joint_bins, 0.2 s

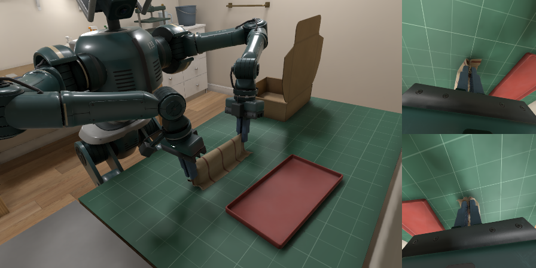R joints 101 40 -105 111 -84 69 -21, 430 -109 50, 5 17 -98, -100 1 -5, 7. L joints 101 42 -105 110 -85 68 -24, 439 117 50, 8 -19 -98, 100 -1 8, 6. Torso joints 271. Base. Camera 827 -479 468, -60 63 -49, 75 66 -6

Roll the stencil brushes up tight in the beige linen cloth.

123 113 132 93 138 133 113 15 123 117 132 92 136 133 98 13 128 128 128 128
